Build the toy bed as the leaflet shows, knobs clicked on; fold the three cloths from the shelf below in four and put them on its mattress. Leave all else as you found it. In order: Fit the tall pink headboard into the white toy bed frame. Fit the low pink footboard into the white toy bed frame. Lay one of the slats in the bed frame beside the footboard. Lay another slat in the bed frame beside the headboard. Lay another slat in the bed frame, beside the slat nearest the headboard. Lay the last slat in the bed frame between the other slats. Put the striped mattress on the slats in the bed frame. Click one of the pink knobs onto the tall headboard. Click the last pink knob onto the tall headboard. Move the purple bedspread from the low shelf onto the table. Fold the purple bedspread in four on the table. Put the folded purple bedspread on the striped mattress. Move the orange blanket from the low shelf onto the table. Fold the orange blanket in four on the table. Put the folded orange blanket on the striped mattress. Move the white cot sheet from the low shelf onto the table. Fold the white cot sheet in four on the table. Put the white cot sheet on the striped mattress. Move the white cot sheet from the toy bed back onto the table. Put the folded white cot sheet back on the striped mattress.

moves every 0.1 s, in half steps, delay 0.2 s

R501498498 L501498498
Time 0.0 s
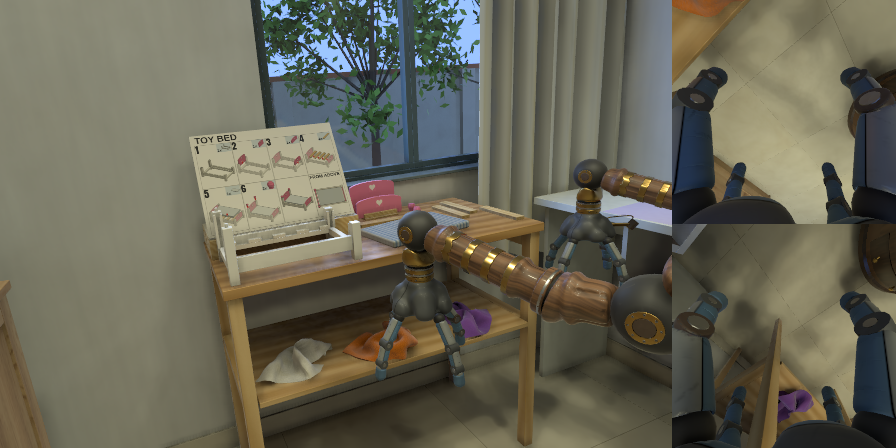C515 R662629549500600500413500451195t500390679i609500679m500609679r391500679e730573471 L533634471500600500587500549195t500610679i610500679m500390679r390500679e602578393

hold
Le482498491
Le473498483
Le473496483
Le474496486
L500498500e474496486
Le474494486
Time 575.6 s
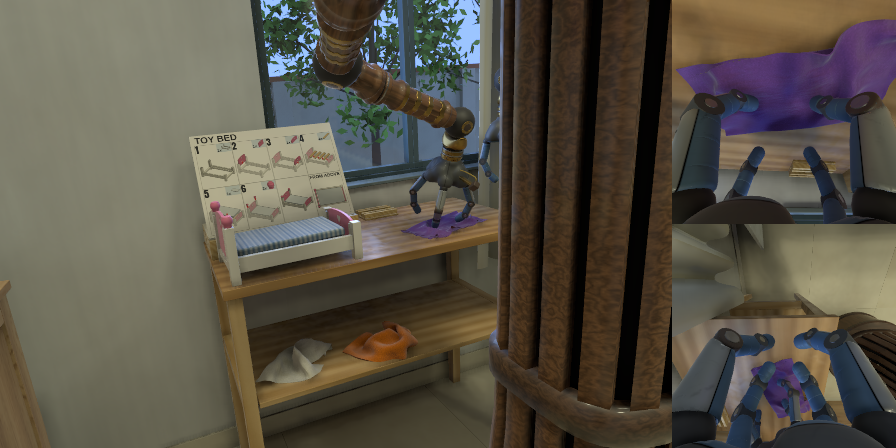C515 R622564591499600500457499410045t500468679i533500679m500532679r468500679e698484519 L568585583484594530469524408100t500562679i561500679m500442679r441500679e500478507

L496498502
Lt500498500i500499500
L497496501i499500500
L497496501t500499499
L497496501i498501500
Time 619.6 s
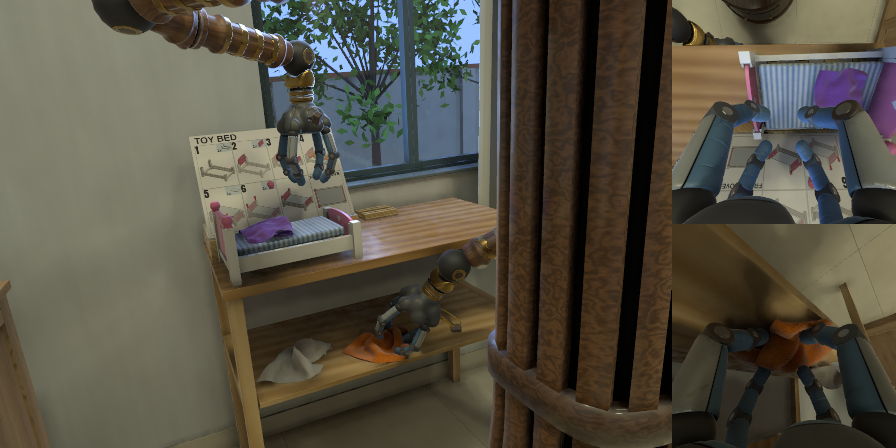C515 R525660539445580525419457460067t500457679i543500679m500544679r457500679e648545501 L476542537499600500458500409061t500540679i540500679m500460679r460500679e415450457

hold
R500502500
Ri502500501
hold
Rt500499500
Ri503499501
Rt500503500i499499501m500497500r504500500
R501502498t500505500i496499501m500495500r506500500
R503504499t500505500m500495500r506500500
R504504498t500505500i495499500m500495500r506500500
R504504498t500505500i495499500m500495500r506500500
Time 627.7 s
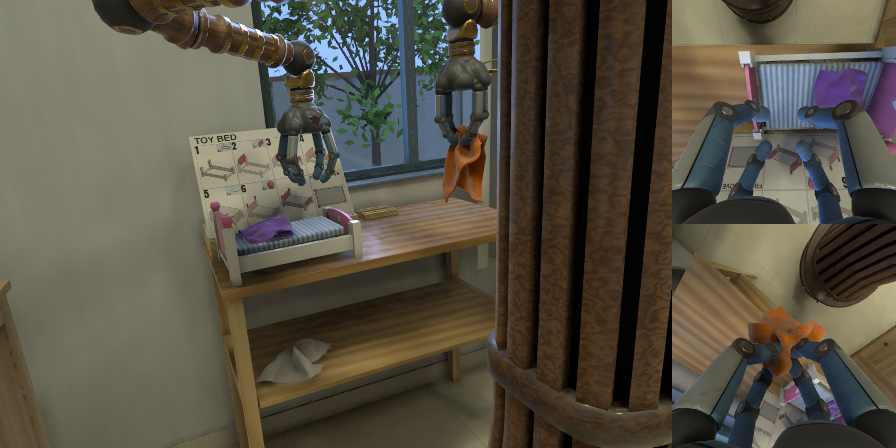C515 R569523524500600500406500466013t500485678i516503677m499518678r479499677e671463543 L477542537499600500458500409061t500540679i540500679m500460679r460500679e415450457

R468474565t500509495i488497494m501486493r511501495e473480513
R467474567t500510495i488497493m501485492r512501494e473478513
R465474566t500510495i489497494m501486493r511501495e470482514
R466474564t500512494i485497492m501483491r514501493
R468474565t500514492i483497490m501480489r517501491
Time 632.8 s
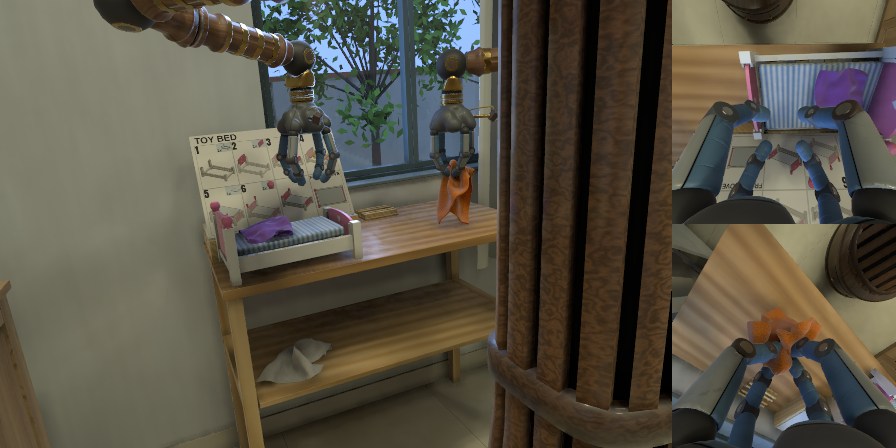C515 R576553572500600500406500466014t500484679i517503678m499518679r478499678e676477538 L477542538499600500458500409061t500540679i540500679m500460679r460500679e415449457

R452536508t500519488i476497484m501474483r524501485
R451534506t500521487i473497482m501471481r526501484
R451534506
R450534508
R450532508
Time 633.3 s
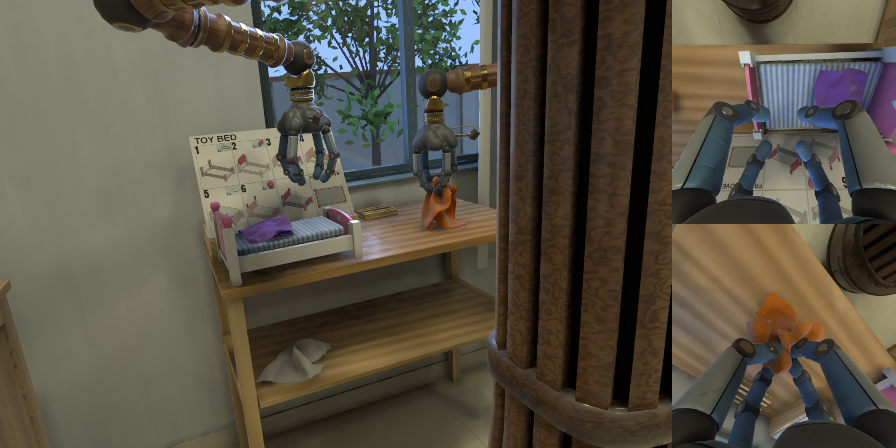C515 R563564574500600500406500466013t500485679i516503678m499517678r479499677e664483542 L477542538499600500458500409061t500540679i540500679m500460679r460500679e415448457

R450534508e445514512
R451534509e445510512
R451532509
R451532506
R451532506
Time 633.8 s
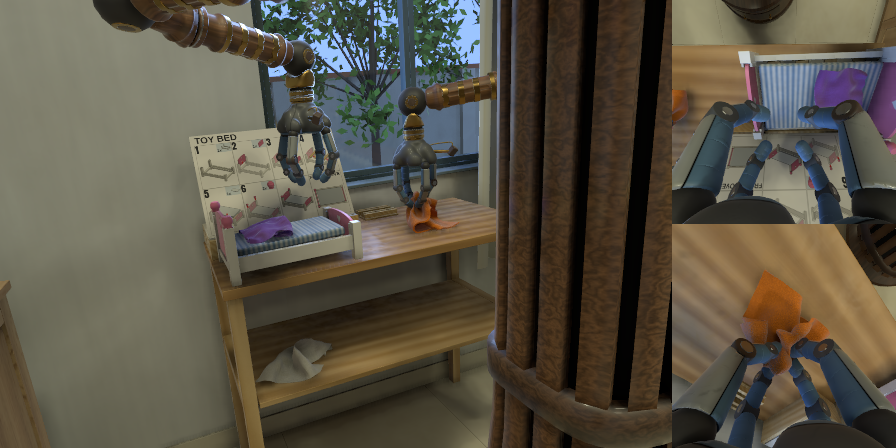C515 R550575577500600500406500466013t500485679i516503678m499517678r479499677e649488546 L476542537499600500458500409061t500540679i540500679m500460679r460500679e415448457

R457528508
R465520506
R475514503
R483510501t500518489i477497485m501475484r523501487
R491504499t500512493i485497491m501483490r514501492
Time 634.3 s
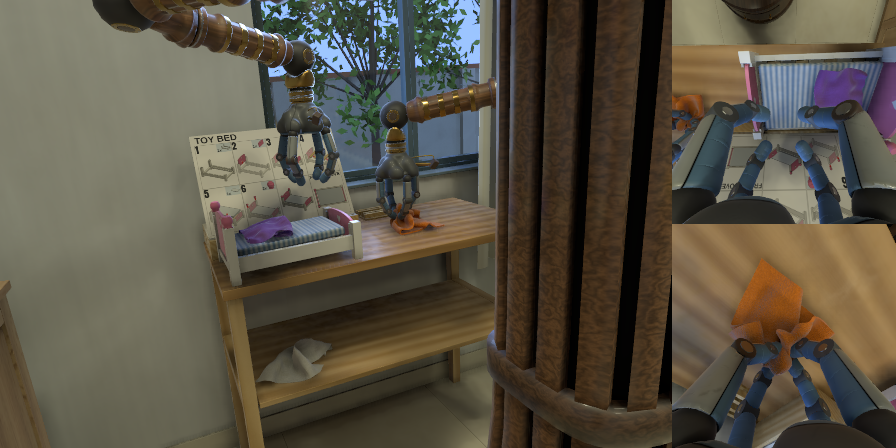C515 R538582580500600500406500466013t500485679i516503678m499517678r479499677e636492547 L476542537499600500458500409061t500540679i540500679m500460679r460500679e415448457

Rt500510495i489497494m501487493r511501495
R501500498
hold
Rt500510495
Rt500503496i496497496m501494495r505501496
Rt500489499i510497499m501508498r493501499
Rt500480500i519497501m501518500r486502501
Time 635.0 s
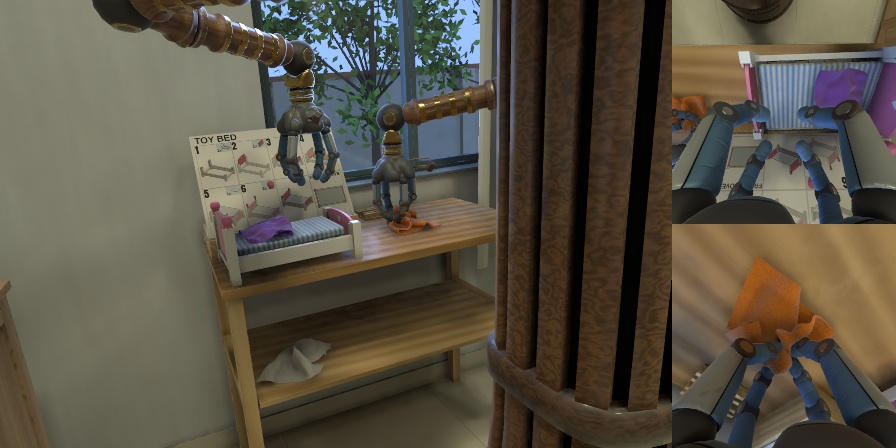C515 R536583580500600500406500466015t500484679i517503678m499518679r478499678e633493547 L476542537499600500458500409061t500540679i540500679m500460679r460500679e415448457

Rt500480501i520498502m500519501r485502502
Ri517499502
Rt500497500i509500501m500505501r496500501
Ri501500500r499500500
Ri498500500
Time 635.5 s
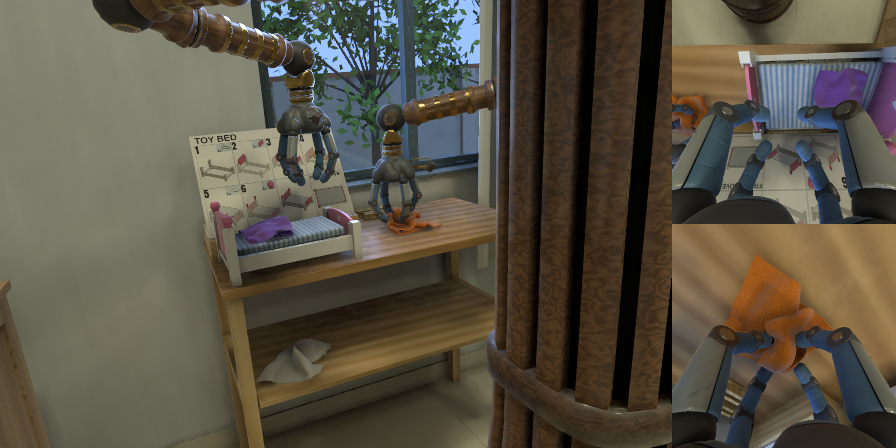C515 R536583580500600500406500466056t500462679i538500679m500537678r463500679e633493547 L476542537499600500458500409061t500540679i540500679m500460679r460500679e415448457

Ri497500500
hold
hold
R501488498t500502499i497500499m500497499r503500499
R501478498t500507497i491500496m500490496r510500496
R501466498t500511496i485500494m500484494r515500494
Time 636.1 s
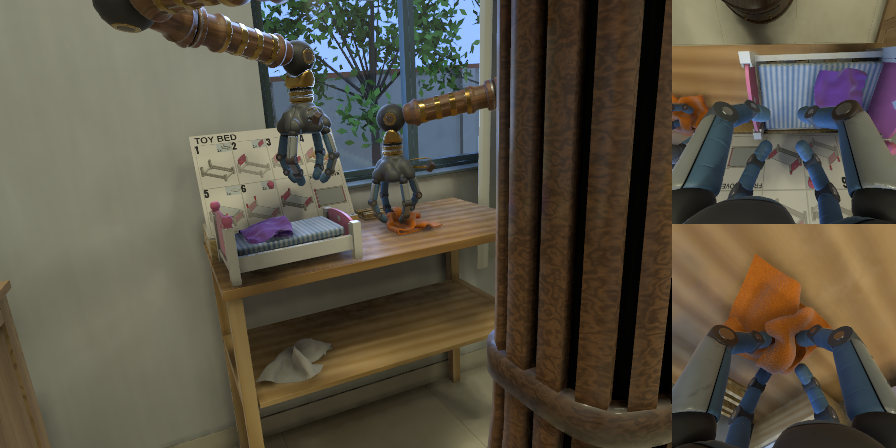C515 R536583580500600500406500466056t500462679i538500679m500538679r462500679e633493547 L476542537499600500458500409061t500540679i540500679m500460679r460500679e415448457

R504458498t500510496i486500494m500485494r514500494e500480507
R513458501500494500500t500506498i491500497m500491497r508500497e509474508
R526462505500488500500t500501501i499500501m500499501r501500501
R537474502500482500500t500497502i503500503m500504503r497500503
R544482505500478500500t500497502i504500503m500505503r496500503
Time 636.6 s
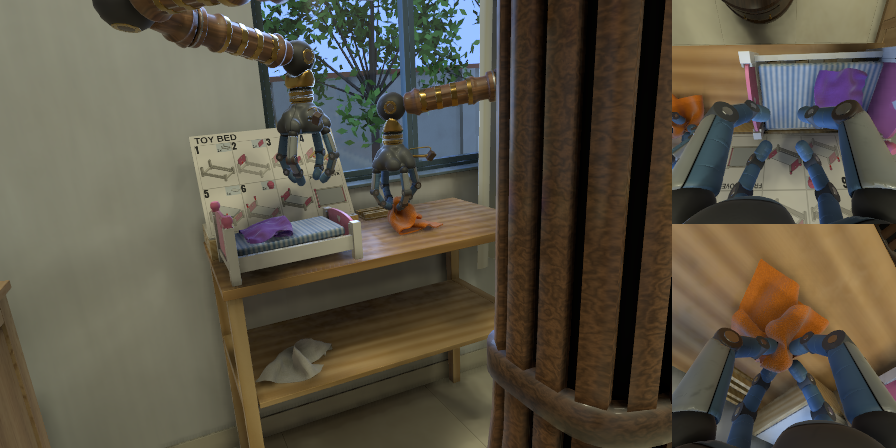C515 R537575580500600501407500464028t500474674i523500673m500521673r477500673e636488548 L476542537500600500458500409061t500540679i540500679m500460679r460500679e415448457

R549488505500476500500i504500502m500505502r497500502
R550488503498476499500t500498502i504500502m500504502r497500502
R550488503498476499500m500503502r497500502e537488495
R549488505500476500500i502500501m500503501r497500501e534486495
R549488505500478500500t500494501i507500502m500508502r493500502e534484495
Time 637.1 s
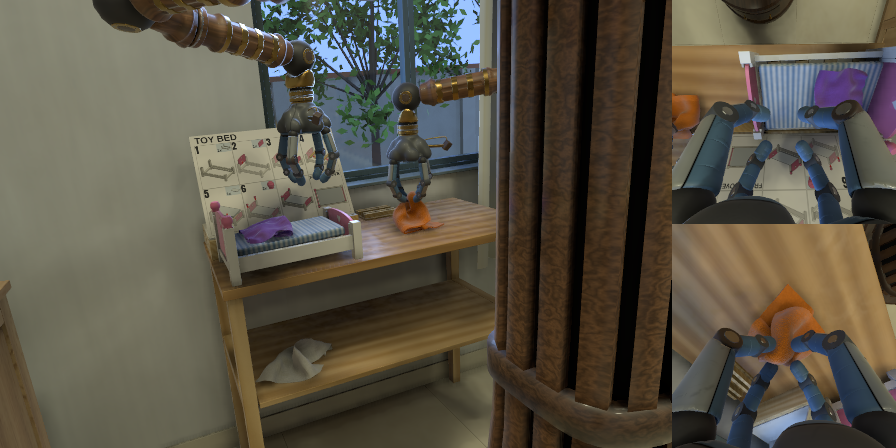C515 R549570581500600500416500446037t500471677i528500677m500527677r473500677e647485547 L477542537499600500458500409061t500540679i540500679m500460679r460500679e415449457

R547488504500478500500m500507501
R529492502500486500500i505500501r495500501
Rt500499500
hold
R499500497t500504500i496500500m500496500r504500500
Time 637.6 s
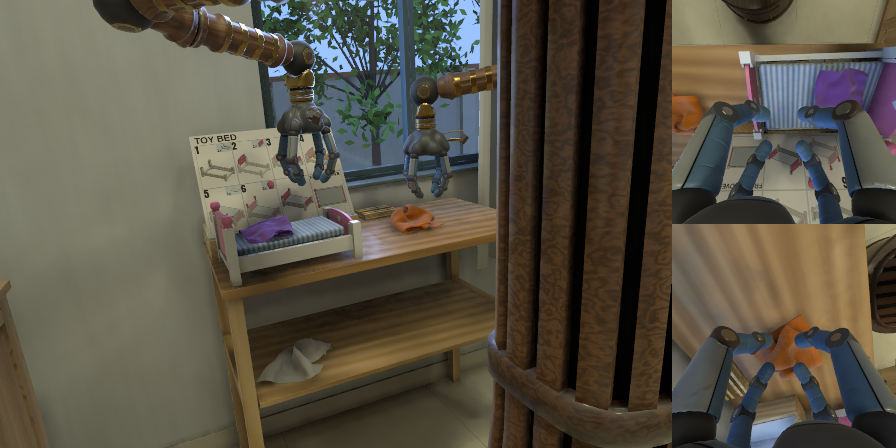C515 R560567583499600501428500431051t500464679i535500679m500535679r465500679e657481545 L477542537499600500458500409061t500540679i540500679m500460679r460500679e415449457

R503502495500502500500t500504499i494500498m500495499r506500498
R507504493500504500500t500501500i499500500m499500500r502500500
R511508490500506500500t500502499i497500499m500498499r503500499
R513512487500508500500t500507497i490500496m500490496r511500496
R515516484500510500500t500501500i500500501m500499500r500500501
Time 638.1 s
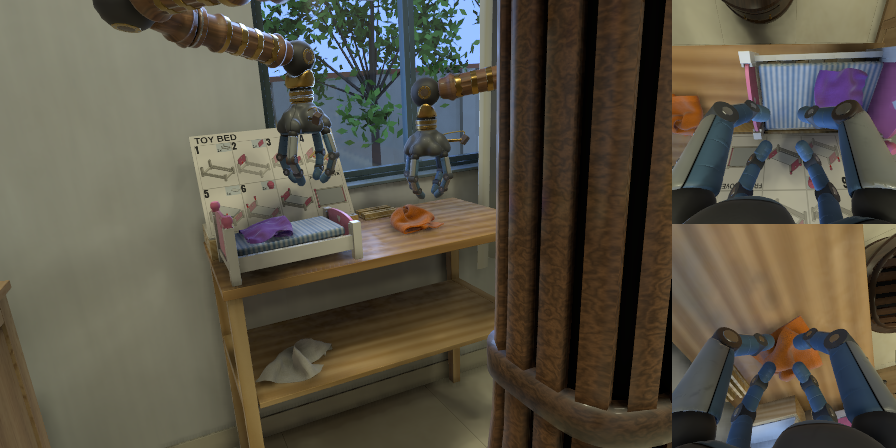C515 R561568582500600500427500432045t500467678i531500678m500532678r468500678e658482545 L476542537499600500458500409061t500540679i540500679m500460679r460500679e415448457

R518518483500512500500t500502500i497500499m500497499r504500499
R518518483500512500500t500497502i505500502m500504502r494500502
R518518483500512500500m500503502
R518518483500512500500
R516520482498510499500
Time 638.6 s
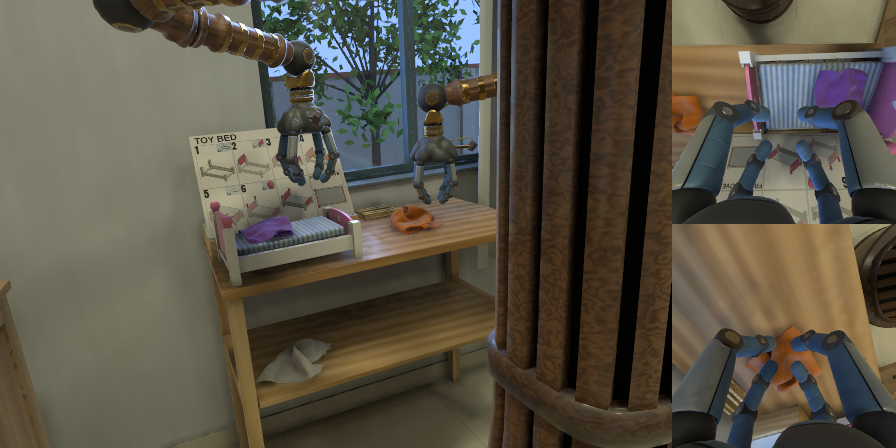C515 R565573579500600500421500439039t500470678i528500677m500529677r472500678e662486542 L477542537499600500458500409061t500540679i540500679m500460679r460500679e415448457

R516522482498510499500
R514522485501508498500
R510526488e503510495
R508530488500500500500
R505530492
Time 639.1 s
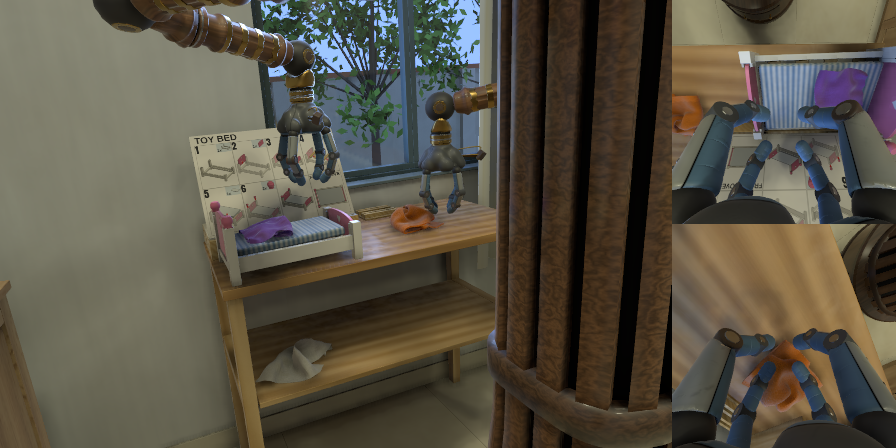C515 R570579575500600500415500447043t500469679i531500678m500531679r468500679e666490539 L477542537499600500458500409061t500540679i540500679m500460679r460500679e415449457

R500528496
R490518501
R480510506
R471502508
R469500508
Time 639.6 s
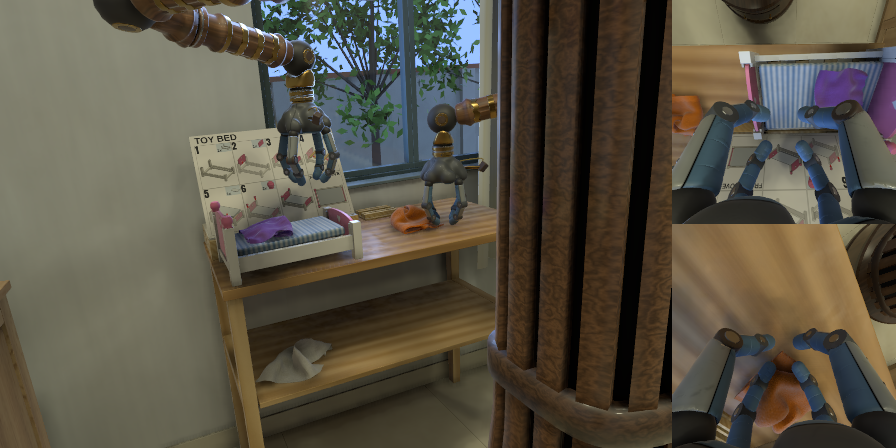C515 R570587573500600500415500447043t500469679i531500678m500531679r468500679e665494538 L477542537499600500458500409061t500540679i540500679m500460679r460500679e415449457

R473498509
R480498506
R485496502
R489498502
hold
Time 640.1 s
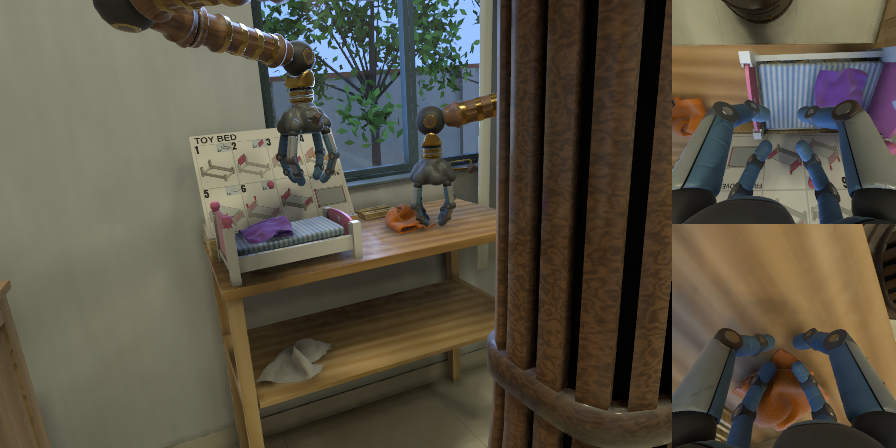C515 R563587576500600500415500447043t500469679i531500678m500531679r468500679e658494541 L476542538499600500458500409061t500540679i540500679m500460679r460500679e415449457

hold
R502502497t500501500m500499500r501500500
R505504496t500502499i498500499m500497499r502500499
Rt500506497i492500496m500491496r509500496
Rt500501500i499500500m500499500r501500500
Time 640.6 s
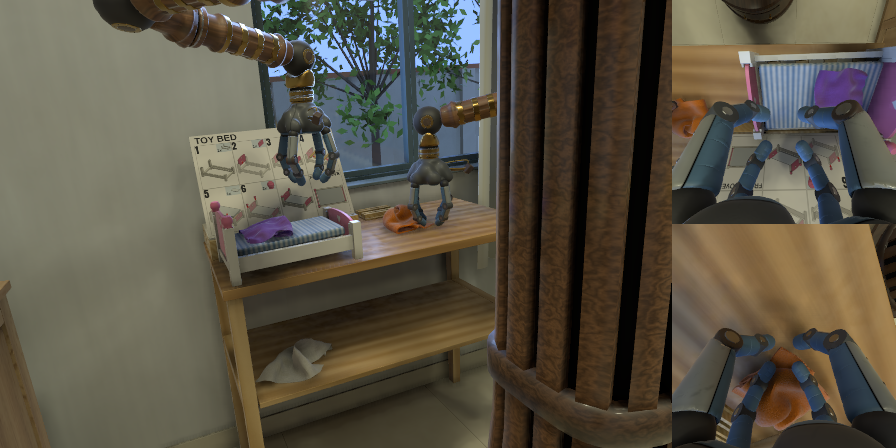C515 R561588577500600500415500447043t500469679i531500678m500531679r468500679e657495541 L477542537499600500458500409061t500540679i540500679m500460679r460500679e415449457

Rt500504499i494500498m500494498r506500498
Rt500507497i489500495m500489495r511500495
Rt500498502i502500502m500503502r498500502
Rt500495503
Rr492500504
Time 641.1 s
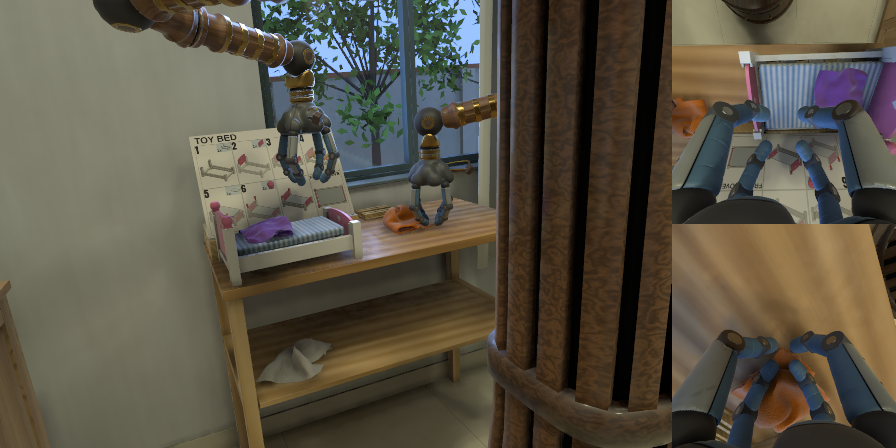C515 R562588576500600500415500447027t500476676i523500675m500522675r477500675e657495541 L476542537499600500458500409061t500540679i540500679m500460679r460500679e415449457

hold
R501500498
R501504498m500501500
R501506498
R501506498
